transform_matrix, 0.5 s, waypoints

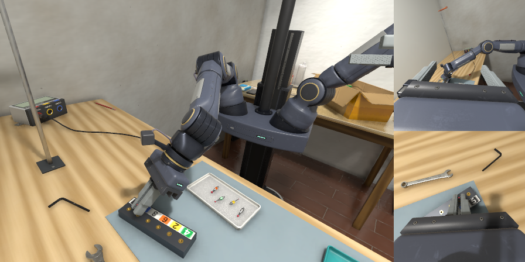R 777 -39 47, 57 -30 -76, -46 -89 0, 6. L 457 280 388, 27 -96 -7, -92 -23 -32, 110. Camera 994 225 405, -77 -46 -45, -54 84 7
right matrix: 0.682 -0.455 0.573 0.777 -0.345 -0.890 -0.297 -0.039 0.645 0.005 -0.764 0.047; gripper: 0.006
left matrix: -0.290 -0.919 0.268 0.457 -0.149 -0.234 -0.961 0.280 0.945 -0.319 -0.069 0.388; gripper: 0.110

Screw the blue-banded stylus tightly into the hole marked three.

right matrix: 0.641 -0.539 0.546 0.777 -0.411 -0.843 -0.348 -0.039 0.648 -0.001 -0.762 0.047
left matrix: -0.291 -0.918 0.268 0.456 -0.150 -0.233 -0.961 0.280 0.945 -0.320 -0.070 0.389
